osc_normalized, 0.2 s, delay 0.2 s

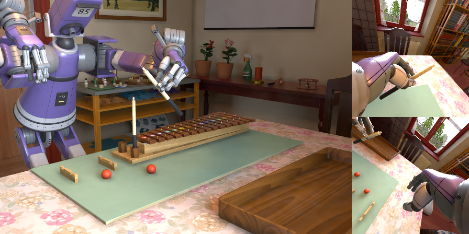R 563 -311 333, 0 0 -100, 100 3 0, 43, tips 15 18 125, 24 76 126, 6 77 126, -10 41 66. L 730 -23 301, -1 -71 -70, -100 0 1, 7, tips 15 -36 125, 23 -58 125, 7 -59 125, -10 -42 57. Base. Camera 1508 -682 448, -71 66 -23, 68 73 0

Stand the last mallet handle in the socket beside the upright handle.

[0.000, 0.000, 0.000, 0.000, 0.000, 0.000, 0.09, 0.000, 0.000, 0.000, 0.000, 0.000, 0.000, 0.000, 0.000, 0.000, 0.000, 0.000, 0.000, -0.088, 0.121, 0.013, -0.102, 0.005, 0.011, 1.00, 0.000, 0.000, 0.000, 0.000, 0.000, 0.000, 0.000, 0.000, 0.000, 0.000, 0.000, 0.000, 0.000, 0.000, 0.000]
